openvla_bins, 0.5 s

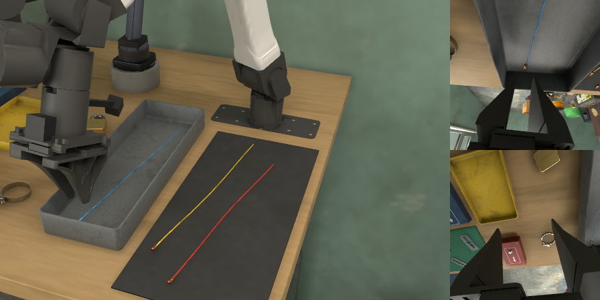R -306 -115 815, -6 82 57, 94 23 -24, 75. L -200 58 703, -15 97 19, 90 22 -37, 23. Camera 1285, 2 -84 -55

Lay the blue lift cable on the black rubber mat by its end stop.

128 128 128 128 128 128 255 122 150 131 128 128 127 79
